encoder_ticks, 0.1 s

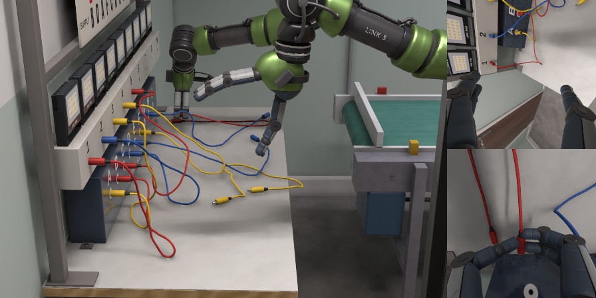R joints 16 17 61 -40 -64 -96, 566 -417 37, 8 1 -100, -10 99 0, 4, tips 0 -12 126, 12 9 130, -12 10 130. L joints 6 -26 140 0 -109 0, 389 251 261, 71 7 -70, -70 -7 -71, 126, tips 0 75 145, 12 -74 147, -12 -74 147. Torso joints 732. Base. Camera 336 1355 645, 6 -93 -37, -100 -6 -2
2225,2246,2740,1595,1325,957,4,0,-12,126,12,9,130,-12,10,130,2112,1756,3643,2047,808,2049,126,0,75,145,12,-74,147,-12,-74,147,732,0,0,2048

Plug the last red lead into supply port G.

2173,2184,2897,1627,1220,938,0,0,0,118,12,0,124,-12,-1,124,2112,1758,3642,2047,807,2049,126,0,75,145,12,-74,147,-12,-74,147,733,0,0,2048
